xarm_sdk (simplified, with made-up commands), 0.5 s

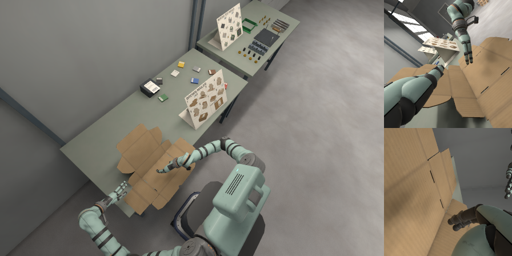R 462 -24 848, 56 -8 -82, 18 98 3, 81, tips 13 -10 103, 18 89 104, 4 89 105. L 530 282 918, 7 -28 -96, -13 95 -28, 25, tips 47 -87 62, 22 -121 81, 4 -129 86. Base. Camera 203 233 2045, 22 -44 -87, -78 -61 11
right.set_servo_cartesian([461.9, -24.3, 847.9, 178.0, 34.6, 168.3])
right.set_gripper_position(850)
right.move_thumb(12.9, -10.0, 103.3)
right.move_index(18.0, 89.2, 104.2)
right.move_middle(3.5, 89.5, 105.4)
left.set_servo_cartesian([529.9, 282.4, 917.6, -163.6, 1.7, -171.9])
left.set_gripper_position(267)
left.move_thumb(46.7, -87.0, 62.1)
left.move_index(22.2, -120.9, 81.3)
left.move_middle(3.7, -129.0, 85.6)
base.move(0.0, 0.0, 0.0)

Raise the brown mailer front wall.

right.set_servo_cartesian([473.1, -23.1, 833.4, 178.1, 23.8, 170.7])
right.move_thumb(12.8, -10.3, 103.8)
right.move_index(18.0, 89.4, 104.5)
right.move_middle(3.5, 89.1, 104.8)
left.set_servo_cartesian([421.4, 268.2, 859.3, -156.1, 0.4, -170.1])
left.set_gripper_position(273)
left.move_index(22.2, -120.4, 82.1)
left.move_middle(3.7, -128.5, 86.0)
base.move(0.0, 0.1, 0.0)
